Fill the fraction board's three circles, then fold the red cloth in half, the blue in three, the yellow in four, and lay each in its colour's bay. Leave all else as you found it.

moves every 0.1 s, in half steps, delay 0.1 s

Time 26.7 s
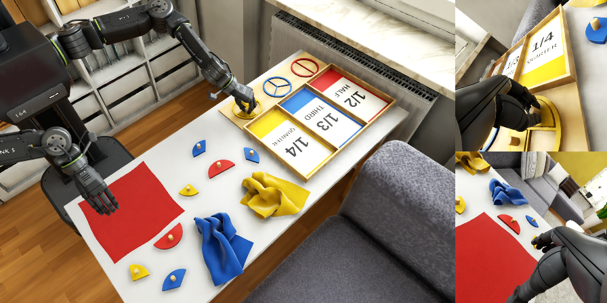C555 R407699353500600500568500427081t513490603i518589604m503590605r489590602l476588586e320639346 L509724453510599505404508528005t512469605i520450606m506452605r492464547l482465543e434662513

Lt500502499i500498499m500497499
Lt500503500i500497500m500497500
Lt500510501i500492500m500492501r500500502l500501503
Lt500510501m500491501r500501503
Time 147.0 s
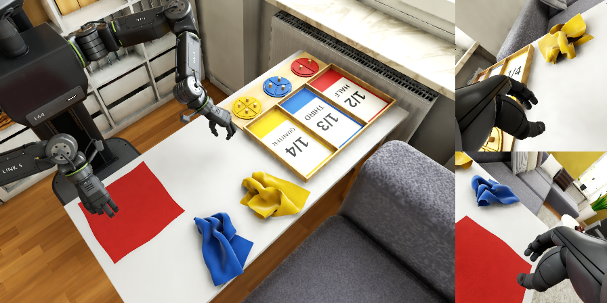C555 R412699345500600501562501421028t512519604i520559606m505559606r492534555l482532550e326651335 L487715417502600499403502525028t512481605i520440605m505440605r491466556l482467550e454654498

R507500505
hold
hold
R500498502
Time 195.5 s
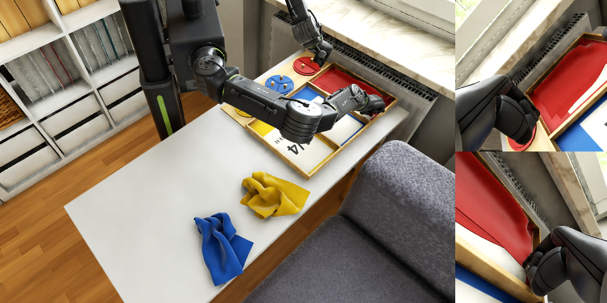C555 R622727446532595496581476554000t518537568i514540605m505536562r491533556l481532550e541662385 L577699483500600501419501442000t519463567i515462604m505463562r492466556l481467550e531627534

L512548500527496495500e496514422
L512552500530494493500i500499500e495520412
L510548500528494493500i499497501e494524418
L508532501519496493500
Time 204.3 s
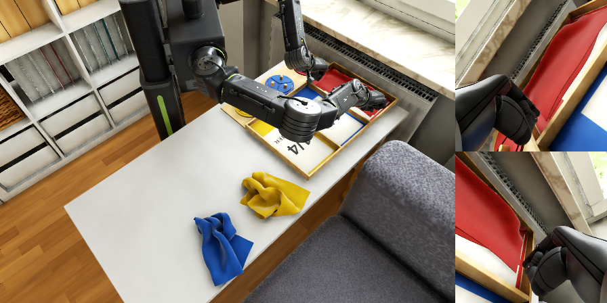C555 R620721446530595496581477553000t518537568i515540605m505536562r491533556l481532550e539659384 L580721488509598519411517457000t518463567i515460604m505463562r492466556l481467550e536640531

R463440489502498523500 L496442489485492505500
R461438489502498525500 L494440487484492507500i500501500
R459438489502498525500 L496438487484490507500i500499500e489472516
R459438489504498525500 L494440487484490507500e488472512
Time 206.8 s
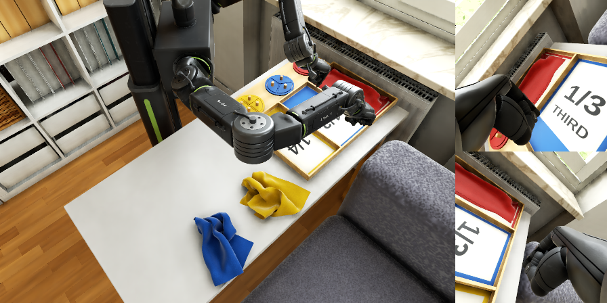C555 R589699407500600500592500540000t518537568i515540605m505536562r491533556l481532550e505647358 L569699453500600500409500460000t518463567i515461604m505463562r492466556l481467550e532628514

B471476423
B469475419
B469474416
B468473415
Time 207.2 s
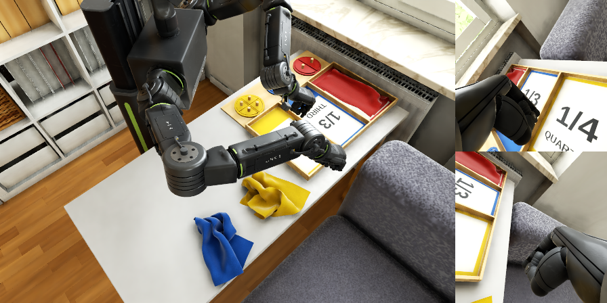C555 R559699369500600500598500520000t518537568i515540605m505536562r491533556l481532550e466647339 L549699418500600500402500480000t518463567i515461604m505463562r492466556l481467550e526628485

B468473415
B468474416
B470475419
B471476423
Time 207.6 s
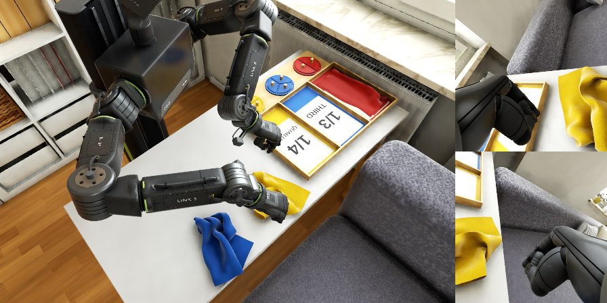C555 R517699335500600500600500495000t518537568i515540605m505536562r491533556l481532550e420647328 L519699385500600500400500505000t518463567i515461604m505463562r492466556l481467550e513628455

B474477429
B476479435
B479482443
B482484451
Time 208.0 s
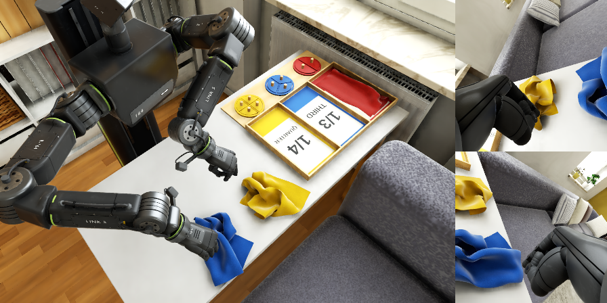C555 R475699314500600500597500475000t518537568i515540605m505536562r491533556l481532550e379647328 L488699363500600500403500525000t518463567i515461604m505463562r492466556l481467550e497628433

B485487460
B489490470
B493494480
B497497490
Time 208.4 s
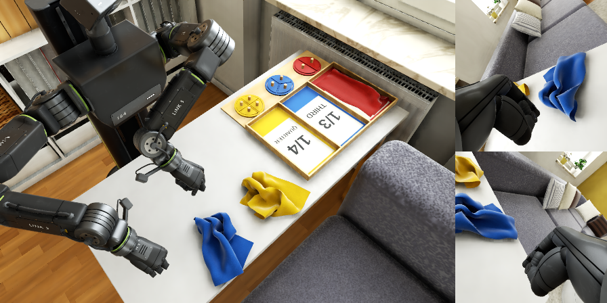C555 R449699307500600500593500463000t518537568i515540605m505536562r491533556l481532550e355647332 L467699353500600500407500537000t518463567i515461604m505463562r492466556l481467550e485628422

hold
hold
hold
hold
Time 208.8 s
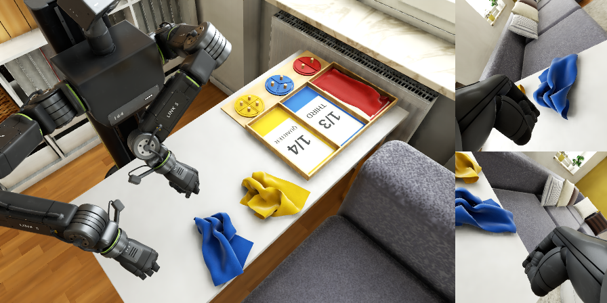C555 R446699306500600500592500462000t518537568i515540605m505536562r491533556l481532550e352647333 L465699352500600500408500538000t518463567i515461604m505463562r492466556l481467550e483628421

hold
Lt499499504i499494502m500500502
Lt498504521i500480504m499498515
Lt496523535i502465503m499484533
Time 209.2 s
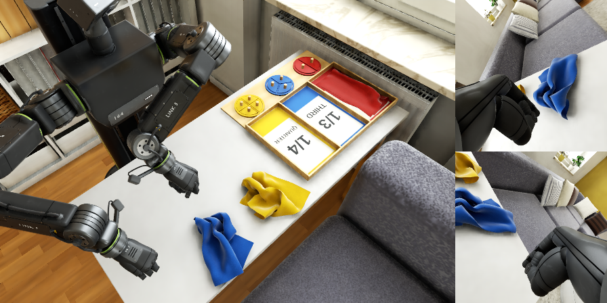C555 R445699306500600500592500462000t518537568i515540605m505536562r491533556l481532550e352647333 L465699352500600500408500538000t518463568i514459605m505464563r492466556l481467550e483628421

Lt496543530i504460499m500456538l501500500
Lt497540514i504473497m501454525
Lt499526500i504484496m501467508
Lt499511498m501484500
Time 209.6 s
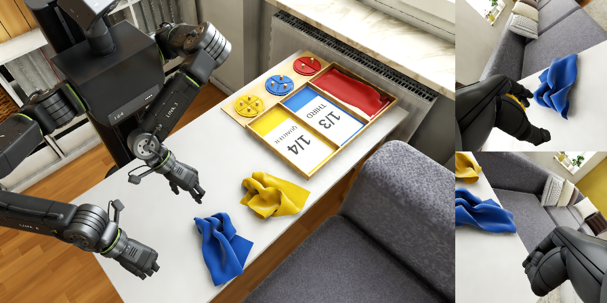C555 R446699306500600500592500462000t518537568i515540605m505536562r491533556l481532550e352647333 L465699352500600500408500538064t513499606i517419607m505426605r492466556l482467550e483628421

hold
hold
Lm500499500
Rt499500504i499505502m500500502
Rt498495520i499520504m499502515
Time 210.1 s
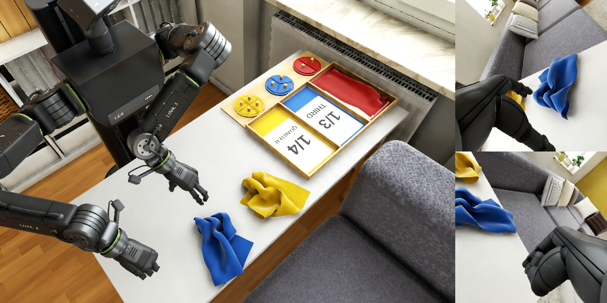C555 R446699306500600500592500462000t518537568i515540605m505536562r491533556l481532550e352647333 L465699352500600500408500538080t512510603i520415606m506411605r492466556l482467550e483628421

Rt496477534i501533503m499516533l501500500
Rt496457530i504539499m500544538
Rt497461515i504525498m501546526
Rt499474501i504516496m501532508
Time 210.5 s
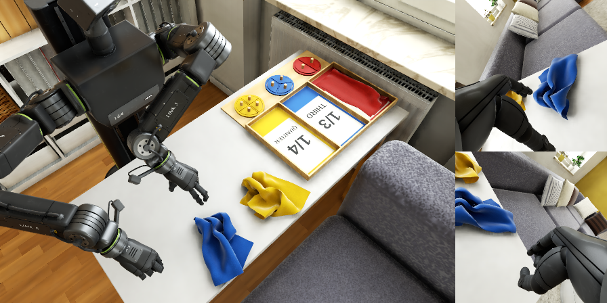C555 R446699306500600500592500462035t514516602i516573608m504553597r491533556l482532550e352647333 L465699352500600500408500538080t512510603i520415606m506410605r492466556l482467550e483628421

Rt499489498i503508498m501516500
hold
hold
R501498506500502500500t500502501i500494501m500498500 L509498504500504500500t500493501i500501500m500503500
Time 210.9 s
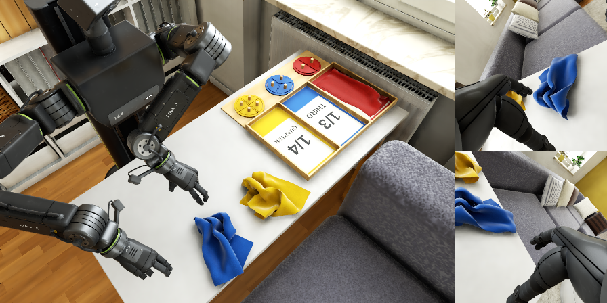C555 R446699306500600500592500462081t512490603i520589604m505588606r491533556l482532550e352647333 L465699352500600500408500538080t512510603i520415606m506410605r492466556l482467550e483628421

R503496509500504500500t500508501i500489501m500491499 L521498508500510500500t500488501i500506500m500508500e526510513
R505494515500508500500t500512501i500486500m500489499 L545498512500518500500t500485501i500509500m500512500e550514527
R508492522500514500500t500511501i500488500m500489500 L564500516500528500500t500488500m500512500
R512492526500518500500i500488500m500487500 L584498519500534500500t500488500i501507499m500512500
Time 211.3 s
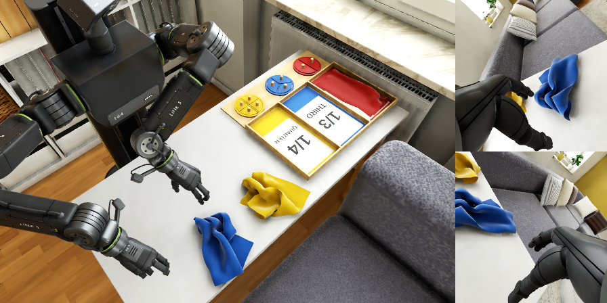C555 R446699307500600500592500460071t512496604i520578605m505581605r491533556l482532550e352646333 L467699353500600500409500542066t512499605i519422606m506418605r492466556l482467550e486629422

R513492531500520500500t500504499i500494500m500488500 L594500521500540500500t500494500i501509499m500512500
R512490533500520500500t500503498i500495500m500493500 L600498522500542500500t500494500i500510500m500507500
R510490532498520500500t500507499i500497500m500495500 L602498522498544500500i500505500m500505500
R511490530498520500500t500510500i500497500 L598498522498542500500t500499500i500501500m500501500e565514579
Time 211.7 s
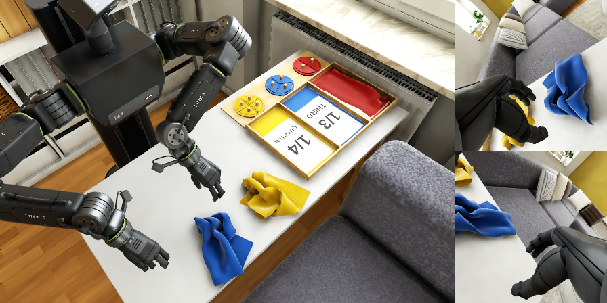C555 R447698310500600500588500452051t512504605i520567605m505568605r491533556l482532550e353644333 L479699355500600500417500556045t512489605i520431605m506432605r492466556l482467550e498631432

R511490528498518500500t500504500i500497500m500496500r500500499l501501499 L592498520498540500500t501492499i500503499m500505499r500500498l500500499
R510492524500516500500i500499500m500499500 L574498517500532500500t500499500i500502500m500501500r500500499
R507494519500512500500t500502500i500499500m500499500 L556498514500522500500t500493499i500505500m500505499
Rt501510499i500496499m500497499r500501499l500500499 L533498510500514500500t500503500i500499500m500499500r500500501
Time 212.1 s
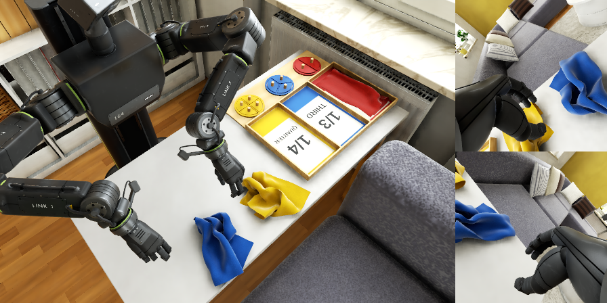C555 R449697315500600500582500443039t512512605i520563605m505563605r491533555l482533550e355643333 L495699358500600500433500575034t513483604i520436605m506436605r492466555l482467550e507633443

Rt500502500i500501500m500501500r500500501l500500501 Lm500499500l500500501
Rr500500501 Li500498500
Rt500497500l500500501 L502500502
R500498502t500499500
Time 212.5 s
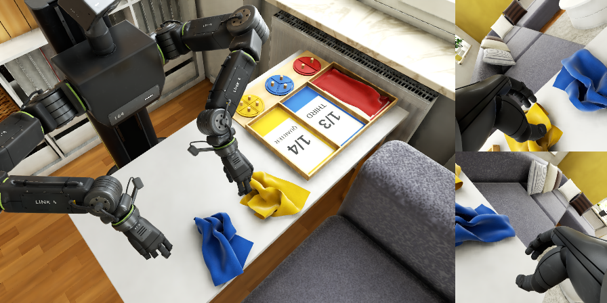C555 R450696316500600500580500440035t513516604i520563605m505563605r492534556l482533550e356642333 L499699359500600500438500578036t513485604i520436605m506436605r492466555l482467550e509634446

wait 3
L498498502
hold
hold
L501504492498496500500
L504510478498490500500
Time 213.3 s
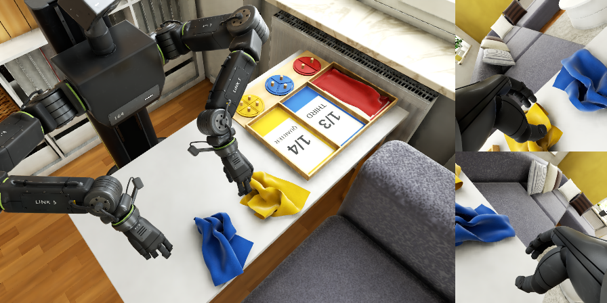C555 R450696316500600500580500440037t513514604i520564605m505564605r492534556l482533550e356642333 L499699359500600500438500578037t513486604i520436605m506436605r492466556l482467550e509634446

L510520455498480500500
L516530434498472498500
L519538418498464498500e454536406
L520542408498460498500e441546396
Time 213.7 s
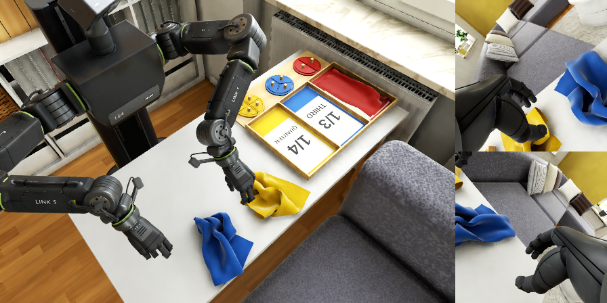C555 R450696316500600500580500440037t513514604i520564605m505564605r492534556l482533550e356642333 L500702352500600500430500572037t513486604i520436605m506436605r492466556l482467550e507636440

L522544402496458497500e432556392
L519546404496458497500
L517548414497464495500
L513550429496470497500e436588424
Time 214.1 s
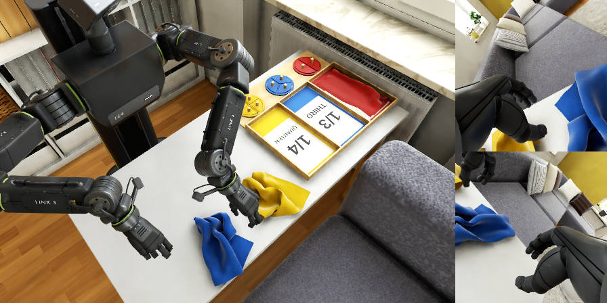C555 R450696316500600500580500440037t513514604i520564605m505564605r492534556l482533550e356642333 L503708339501600500418501558037t513486604i520436605m506436605r492466556l482467550e498644425

L506552454496478497500e457586448
L500554476e475576469
L497548491e489560484
L498536500e497544493
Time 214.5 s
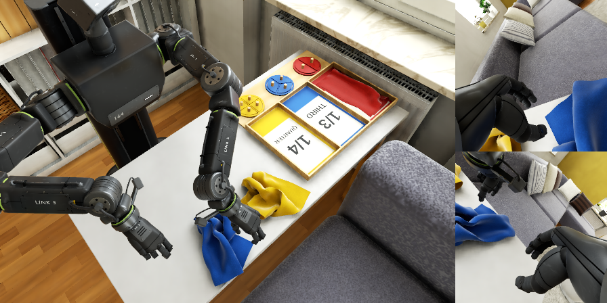C555 R450696316500600500580500440037t513514604i520564605m505564605r492534556l482533550e356642333 L505717329502600499411502545037t513486604i520436605m506436605r492466556l482467550e490656415

L498522502
hold
hold
hold
